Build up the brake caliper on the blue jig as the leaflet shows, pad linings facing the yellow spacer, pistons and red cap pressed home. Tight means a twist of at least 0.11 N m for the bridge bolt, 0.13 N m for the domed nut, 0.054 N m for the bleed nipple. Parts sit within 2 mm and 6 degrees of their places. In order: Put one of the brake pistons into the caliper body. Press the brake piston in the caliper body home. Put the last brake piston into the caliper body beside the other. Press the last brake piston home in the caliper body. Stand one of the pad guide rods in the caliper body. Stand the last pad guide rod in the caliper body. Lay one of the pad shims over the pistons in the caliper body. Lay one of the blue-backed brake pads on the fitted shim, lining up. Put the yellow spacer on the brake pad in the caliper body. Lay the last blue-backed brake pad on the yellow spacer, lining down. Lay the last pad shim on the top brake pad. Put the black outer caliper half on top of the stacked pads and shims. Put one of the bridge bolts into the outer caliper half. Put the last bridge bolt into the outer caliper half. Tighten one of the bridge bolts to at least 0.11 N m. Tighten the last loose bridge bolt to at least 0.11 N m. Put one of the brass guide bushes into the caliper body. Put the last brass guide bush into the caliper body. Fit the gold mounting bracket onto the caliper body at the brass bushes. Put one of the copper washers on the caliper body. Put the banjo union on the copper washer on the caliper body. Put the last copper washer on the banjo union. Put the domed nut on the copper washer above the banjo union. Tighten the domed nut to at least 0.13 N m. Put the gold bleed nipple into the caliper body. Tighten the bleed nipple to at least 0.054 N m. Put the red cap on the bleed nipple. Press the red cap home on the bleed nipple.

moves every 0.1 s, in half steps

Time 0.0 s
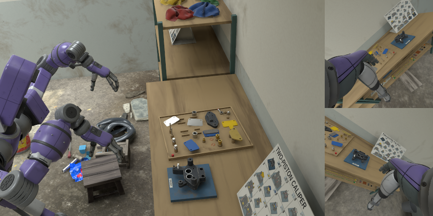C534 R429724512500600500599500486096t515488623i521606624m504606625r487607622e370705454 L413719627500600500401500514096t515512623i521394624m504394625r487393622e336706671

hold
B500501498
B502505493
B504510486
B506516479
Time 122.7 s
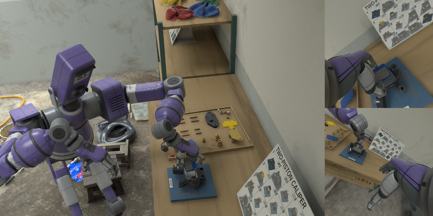C534 R424732500501600500599500486096t515488623i521606624m504606625r487607622e335716486 L509772541500600497400500494029t517483608i516423608m507455563r490457556e497719616

hold
hold
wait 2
L500500500500498502500
L500502500
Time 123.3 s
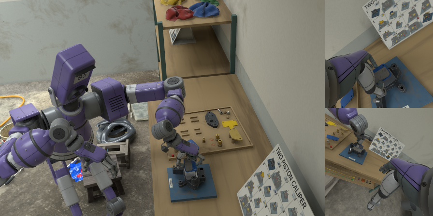C534 R424732500500600500599500486096t515488623i521606624m504606625r487607622e335716486 L508772541499600497400499494029t517483608i516423608m507455563r490457556e497719616

L500504498t499489497
L500506500e498492498
L500508500e500492500
L500506500e498490500
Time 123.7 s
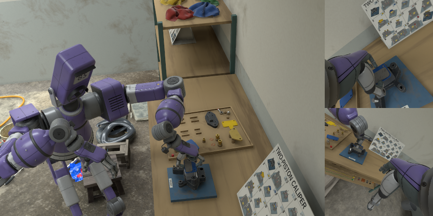C534 R424731500501600500599500486096t515488623i521606624m504606625r487607622e335716486 L508774541499600497400499494029t516483608i516423608m507455563r490457556e497718615

hold
hold
hold
hold
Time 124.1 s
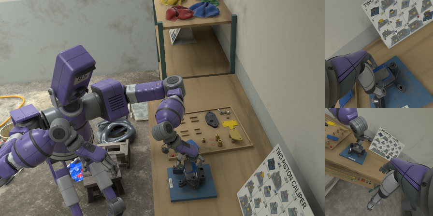C534 R424732500500600500599500486096t515488623i521606624m504606625r487607622e335716486 L508774541499600497400499494029t516483608i516423608m507455563r490457556e497717615

L500510500
L500520500
L500526500
L500528500
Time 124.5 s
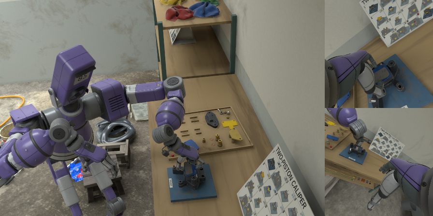C534 R424732500500600500599500486096t515488623i521606624m504606625r487607622e335716486 L508778541499600497400499494029t516483608i516423608m507455563r490457556e497718615

L500526500
L500522500
L498516500
hold
